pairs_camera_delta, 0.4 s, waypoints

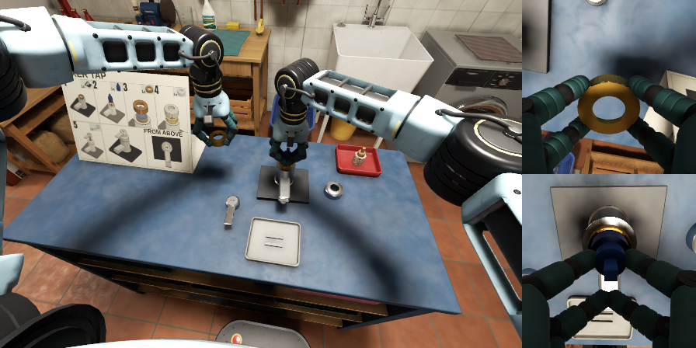R 72 -44 594, 0 63 78, 99 8 -7, 17, tips 18 -16 131, 19 18 131, -19 4 126, -19 -6 126. L -115 -99 580, 0 63 78, -100 7 -6, 28, tips 19 22 129, 19 -23 130, -19 -21 130, -19 21 130. Base. Head 9 51. Camera 1433, 0 -63 -78

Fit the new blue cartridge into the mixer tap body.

R: position x=+0 y=+7 z=+9 rotation rx=+0.1 ry=+0.1 rz=+0.0 grip=-15 thumb thumb_x=+0 thumb_y=+25 thumb_z=-12 index index_x=+0 index_y=-40 index_z=-27 middle middle_x=+0 middle_y=-24 middle_z=-16 ring ring_x=+0 ring_y=+25 ring_z=-17 | L: position x=+0 y=+0 z=+0 grip=-15 thumb thumb_x=-2 thumb_y=-26 thumb_z=-12 index index_x=+5 index_y=+42 index_z=-27 middle middle_x=+5 middle_y=+39 middle_z=-24 ring ring_x=+5 ring_y=-39 ring_z=-23 | base forward=+0 left=+0 turn_left=+0.0
